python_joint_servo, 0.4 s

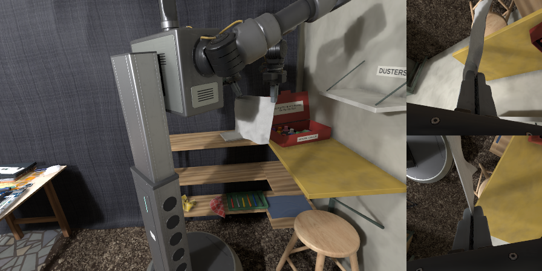R joints 119 30 -113 129 -68 14 97, 421 -202 336, 0 0 -100, 100 -1 0, 2. L joints 111 24 -113 125 -33 2 -78, 422 6 345, 1 -57 -82, 100 0 0, 2. Torso joints 838. Base. Camera -409 -735 548, 57 74 -36, 77 -63 -8
right.servo_j([2.071, 0.517, -1.978, 2.251, -1.190, 0.242, 1.701])
right.gripper.move(0.002)
left.servo_j([1.945, 0.424, -1.974, 2.184, -0.578, 0.028, -1.369])
left.gripper.move(0.002)
torso.move(0.838)
base.move(0.000, 0.000, 0.000)

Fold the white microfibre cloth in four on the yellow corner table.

right.servo_j([2.070, 0.510, -1.977, 2.247, -1.191, 0.244, 1.704])
right.gripper.move(0.000)
left.servo_j([1.946, 0.431, -1.976, 2.187, -0.578, 0.030, -1.374])
base.move(-0.002, 0.000, -0.069)
